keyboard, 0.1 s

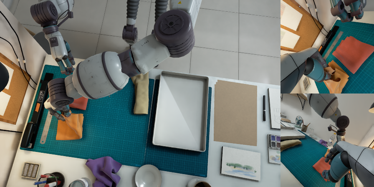R -317 909 412, 20 94 -28, 12 -31 -94, 30, tips 21 33 153, 30 83 154, 6 83 154. L -339 954 181, 17 90 -41, 91 -30 -29, 0, tips 20 -47 154, 30 -65 156, 6 -64 154. Base. Camera 1038, 1 96 29, 100 -1 0

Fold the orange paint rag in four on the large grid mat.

L> a2 f4
